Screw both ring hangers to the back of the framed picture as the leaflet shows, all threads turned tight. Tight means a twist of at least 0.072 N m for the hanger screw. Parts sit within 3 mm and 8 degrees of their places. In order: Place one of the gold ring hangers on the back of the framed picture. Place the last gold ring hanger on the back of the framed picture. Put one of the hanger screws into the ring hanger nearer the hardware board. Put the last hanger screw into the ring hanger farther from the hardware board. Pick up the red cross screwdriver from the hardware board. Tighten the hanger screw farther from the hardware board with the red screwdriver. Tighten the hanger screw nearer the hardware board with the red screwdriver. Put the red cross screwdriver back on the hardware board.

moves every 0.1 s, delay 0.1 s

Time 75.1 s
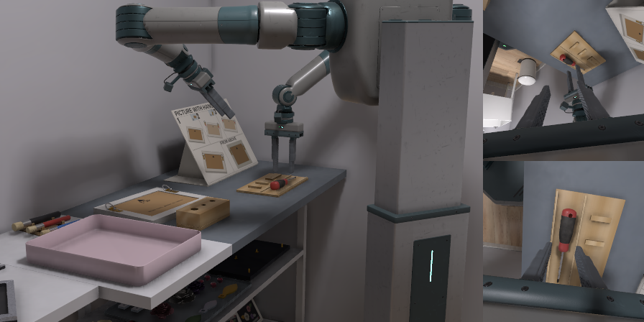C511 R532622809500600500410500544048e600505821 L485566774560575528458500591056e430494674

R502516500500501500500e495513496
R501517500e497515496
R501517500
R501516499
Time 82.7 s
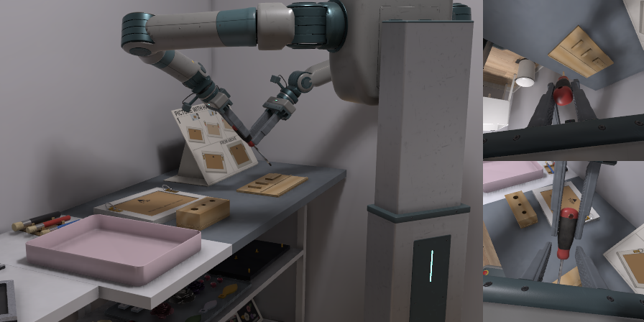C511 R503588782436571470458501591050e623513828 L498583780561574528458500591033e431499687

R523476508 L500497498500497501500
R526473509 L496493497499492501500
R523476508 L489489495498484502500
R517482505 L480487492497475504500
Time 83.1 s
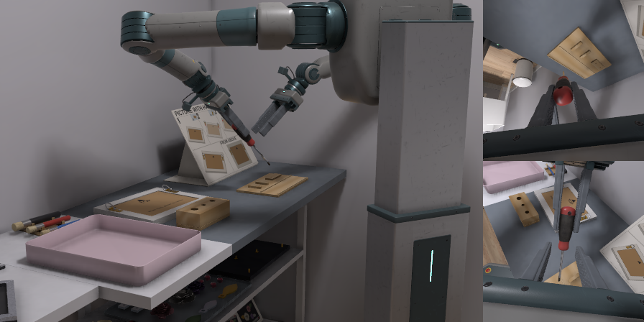C511 R509581785436571471459500591050e629509830 L497582780558575530454500589033e431498686

R511488502 L474486489496469505500
R507493501 L470487487495465504500
L468490486495464503500
Re500500500 L466493485494463503500e501506464
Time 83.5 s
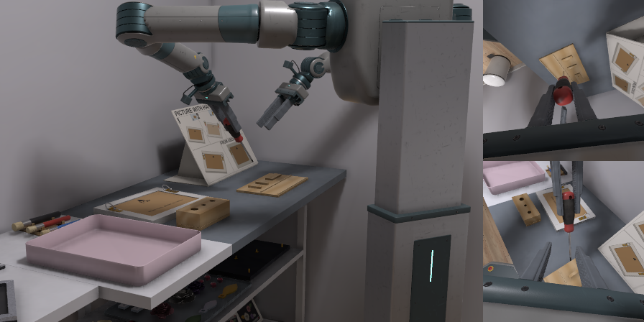C511 R513577786436571470458500591050e634505831 L488578776541580545425501566033e430493674

Re499499500 L462495482493460503500e502515465
L455497478492454503500e504519466
Re500500500 L447498473491448502500e504518472
L441499468490442501500e504512481
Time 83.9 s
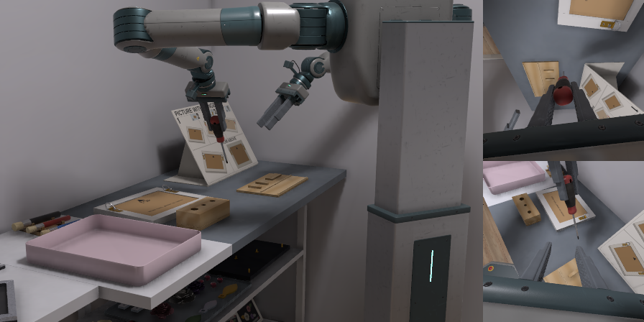C511 R513578787436571470458501591050e634505831 L472577768510586550401502516033e431498659

L437499464488438499500
L436500462488435497500
L437500460489434495500
R501499499 L438501458490433493500
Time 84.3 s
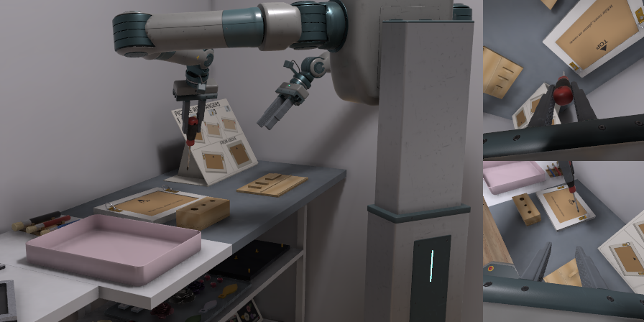C511 R513577787436571470458501591050e634505831 L453577757484591537411503454033e432499655

L440500457491433491500
L442500457493433489500
L445499458495433488500
L447499460497434488500
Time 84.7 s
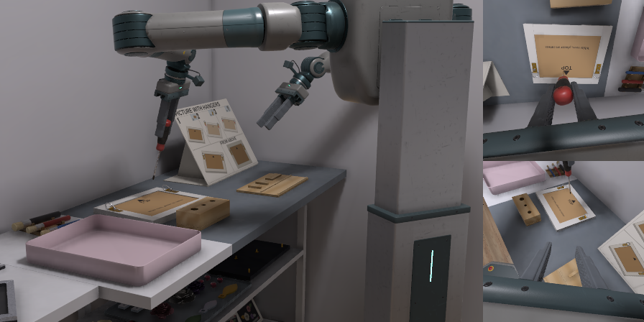C511 R513577787436571470458501591050e634505831 L432578743476596510470503405033e432499654

L448499462499435488500
L449502464502435488500
L452505466504437489500
L457510471506442491500
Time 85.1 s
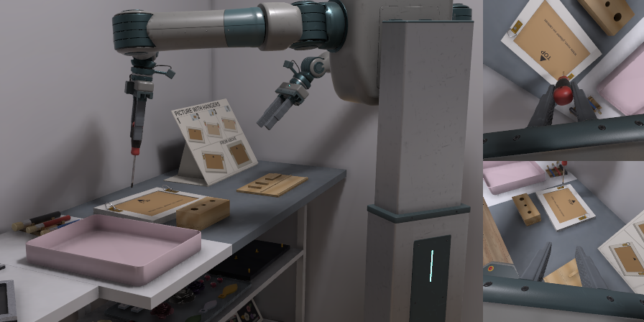C511 R513577787436571470458501591050e634505831 L412579729492600495554501416033e433498649

L464515476506449494500
L474517483504461496500
L484517489503473498500
L493513495502486499500
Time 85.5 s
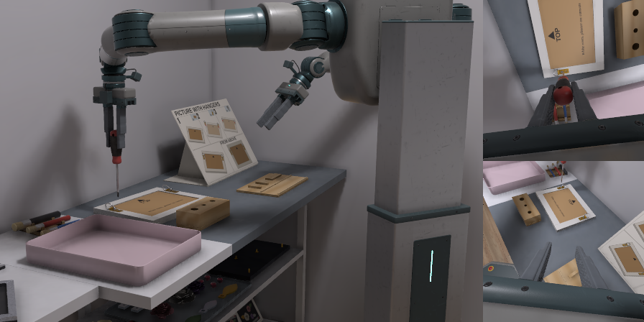C511 R513577786436571470458501591050e634505831 L402584722500600499587500450033e434498646

L498508497501494500500
L501503499
L501500499
hold
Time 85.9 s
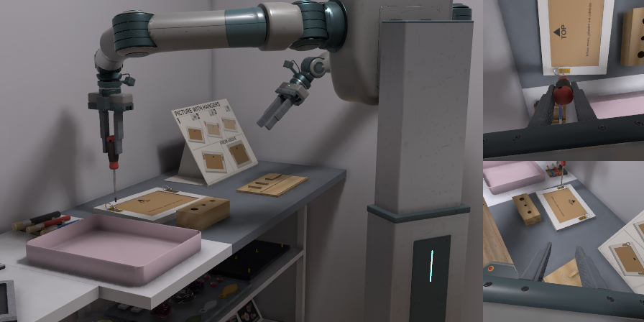C511 R513577787436571470458501591050e634505831 L400587721500600500591500458033e434499646

hold
L500503499500504500500
L498507498500508500500
L498509498500508500500
L500508498500508500500
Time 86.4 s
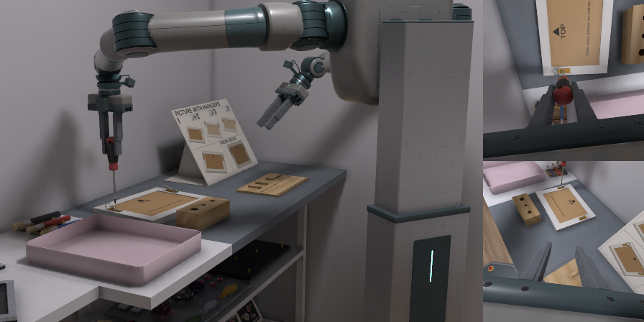C511 R513577787436571470458501591050e634505831 L400589721500600500589500454033e434499646

L501506500500525500500
L501505501500546501500
L500502501501563500500
L501501501500569500500
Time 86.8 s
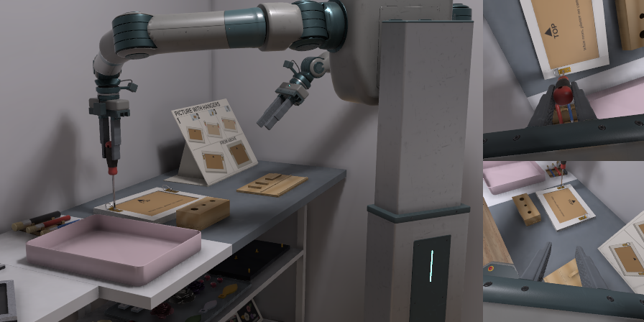C511 R513577786436571470458501591050e634505831 L399592721500600500567500426033e434500647

L501500501500571500500
L501500501500572501500
L501500501500572500500
L502500500500572500500
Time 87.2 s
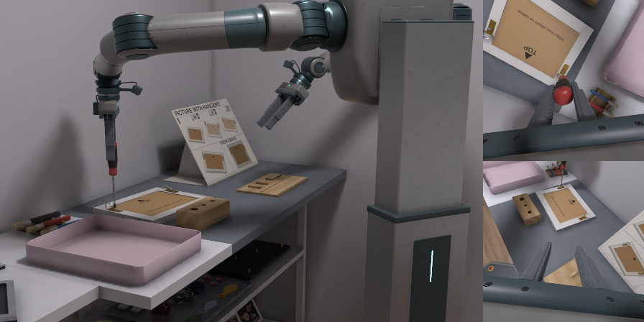C511 R513577787436571470458501591050e634505831 L399592722500600500501500400033e434500647

L502500500500572500500
L503500500500573501500
L502500500500573501500
L502500499500572501500e498498503
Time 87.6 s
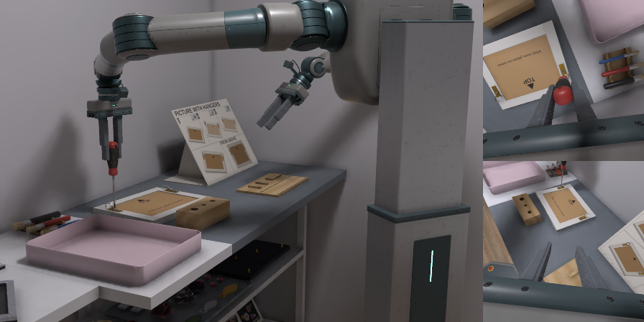C511 R513577787436571470458501591050e634505831 L400592723500600500419500442033e434501648

L502500499500572500500
L502500498500572501500
L502500498500572501500
L502500498500572501500
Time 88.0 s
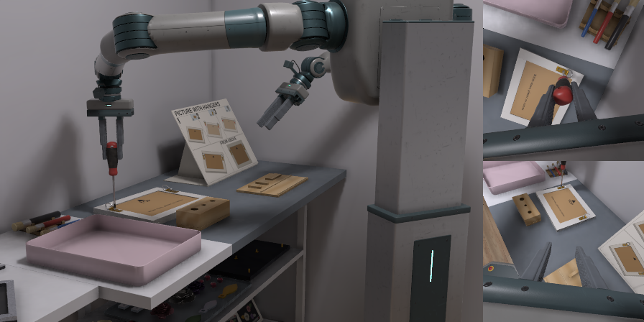C511 R513577786436571470458501591050e634505831 L400592723500600500403500522033e434500647

L502500498500572501500
L501500498500572501500
L501500497500572501500
L501500497500572501500
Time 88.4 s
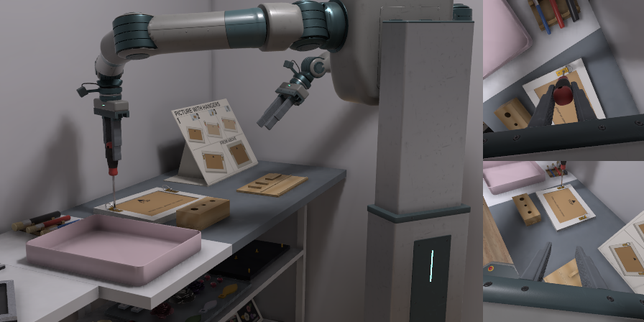C511 R513577786436571470458501591050e634505831 L401592722501600500452500588033e434500647

L501499497500569501500
L501495498500550501500
L501491499500525501500
L501490500500488501500
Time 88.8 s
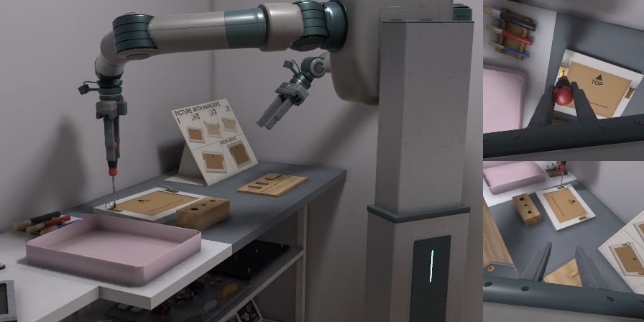C511 R513577787436571470458501591050e634505831 L401592721501600500521500598033e434500646

L502493501500457501500
L502496501500438500500
L501498501500431500500
L500498501501429500500e498499504
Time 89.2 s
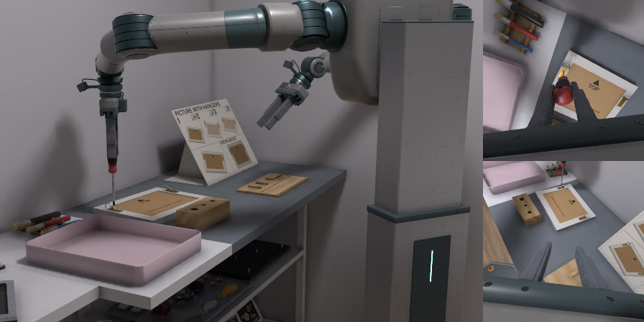C511 R513577786436571470458501591050e634505831 L401590722500600500475500597033e434500646

L500498501501428500500
L500498501500428500500
L500498501500428500500
L500498501500428500500
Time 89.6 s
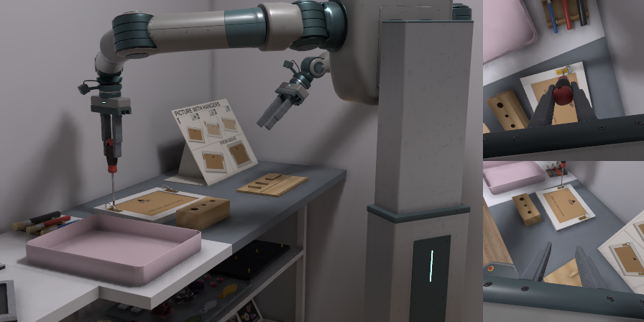C511 R513577787436571470458501591050e634505831 L400590722500600500416500555033e434499646

L500498500500427501500
L500499499500427501500
L500499499500427500500
L500498498500428500500
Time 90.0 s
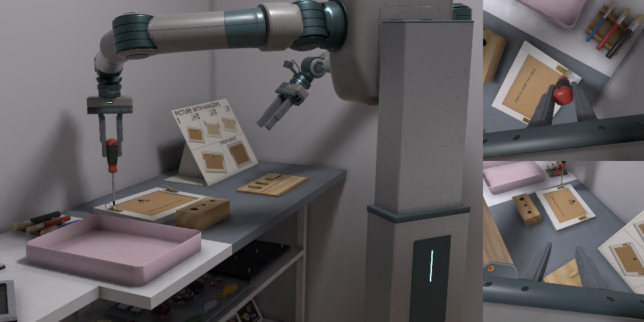C511 R513577787436571470458501591050e634505831 L400590722500600500407500463033e434500647

L500498498500428500500
L500498498500428500500e498498503
L500498497500427500500
L501498498500427500500
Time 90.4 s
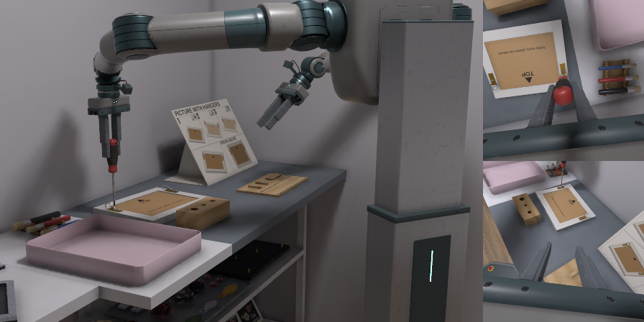C511 R513577786436571470458501591050e634505831 L399590722500600500457500410033e434500647

L502498497500428500500
L502499498499428500500
L502498498499428500500
L503498498500427500500
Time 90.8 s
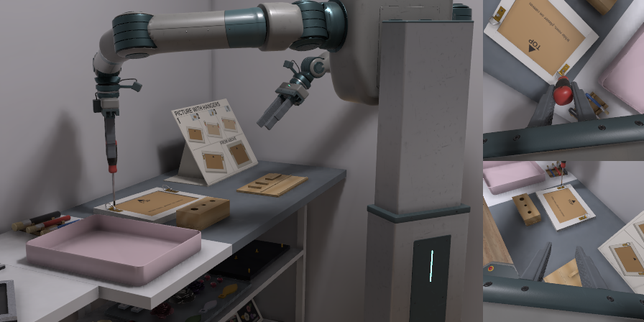C511 R513577786436571470458501591050e634505831 L399590721500600500549500413033e434499647

L503498498500427500500
L503499498500430500500
L503503499500449500500
L502507499500474500500
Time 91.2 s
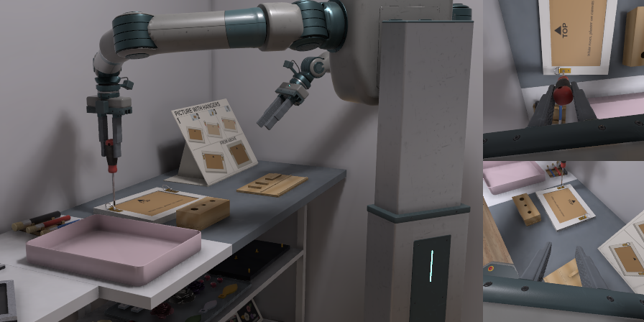C511 R513577787436571470458501591050e634505831 L400590721500600500597500477033e434500646

L501507500500511500500
L500504500500541500500
L500500500500561500500
L500500500500569501500
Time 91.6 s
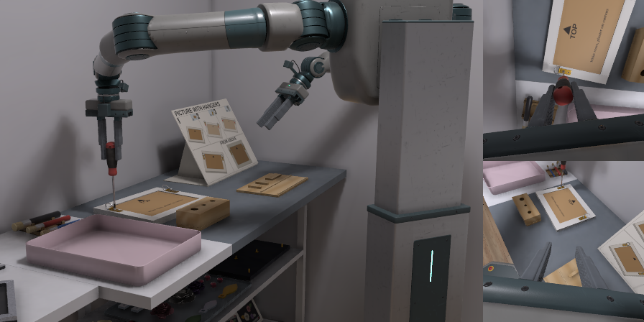C511 R513577787436571470458501591050e634505831 L399592721501600500596499472033e434500647

L500500501500572500500e498499505
L500500501500573500500
L501500501500573500500
L501500501500572500500
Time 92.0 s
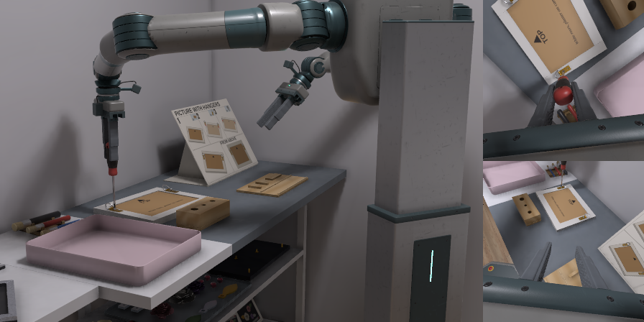C511 R513577786436571470458501591050e634505831 L399592722500600500545499411033e434500647

L502500500500572500500
L502500500500572500500
L502500500501573500500
L502500500500573500500
